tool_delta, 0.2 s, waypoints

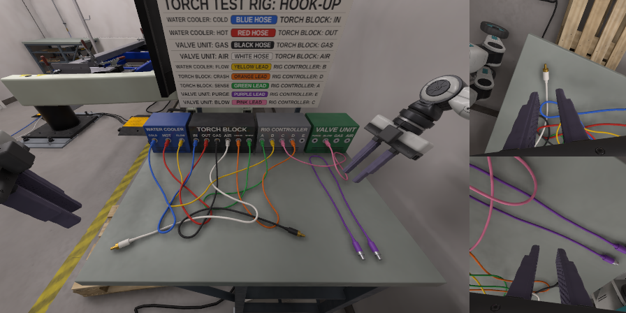R 354 375 356, -41 91 -8, 31 6 -95, 27. L -327 308 185, 17 98 10, -53 0 85, 27. Base. Head 1 41. Camera 486, 0 65 76, 100 0 0

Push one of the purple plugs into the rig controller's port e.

R483537510479498458500 L500500500 B500500500 E502500
